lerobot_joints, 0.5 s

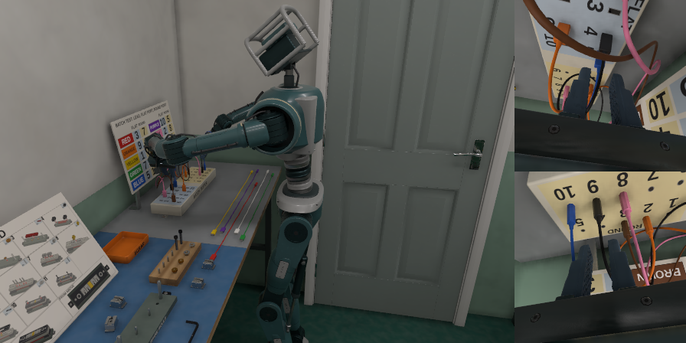R joints 71 67 -90 120 44 -62 63, 480 -285 135, 54 -1 -84, -2 100 -3, 19. L joints 77 16 -90 67 102 -57 -46, 546 -34 128, 1 -53 -85, 100 1 0, 23. Torso joints 497. Base. Camera -149 1355 711, 20 -91 -36, -98 -21 0
{"right_j1.pos": 70.8, "right_j2.pos": 67.3, "right_j3.pos": -90.2, "right_j4.pos": 119.7, "right_j5.pos": 44.2, "right_j6.pos": -61.8, "right_j7.pos": 63.2, "right_grip.pos": 18, "left_j1.pos": 76.5, "left_j2.pos": 16.2, "left_j3.pos": -89.8, "left_j4.pos": 67.0, "left_j5.pos": 102.1, "left_j6.pos": -57.5, "left_j7.pos": -46.3, "left_grip.pos": 21, "t1.pos": 496.9, "forward.pos": 0.0, "left.pos": 0.0, "turn_left.pos": 0.0}

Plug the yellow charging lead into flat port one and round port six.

{"right_j1.pos": 84.1, "right_j2.pos": 66.9, "right_j3.pos": -93.4, "right_j4.pos": 126.6, "right_j5.pos": 52.6, "right_j6.pos": -85.4, "right_j7.pos": 39.8, "right_grip.pos": 18, "left_j1.pos": 92.6, "left_j2.pos": 17.7, "left_j3.pos": -98.2, "left_j4.pos": 83.3, "left_j5.pos": 97.1, "left_j6.pos": -75.0, "left_j7.pos": -25.1, "left_grip.pos": 21, "t1.pos": 496.2, "forward.pos": 0.0, "left.pos": 0.2, "turn_left.pos": 0.0}
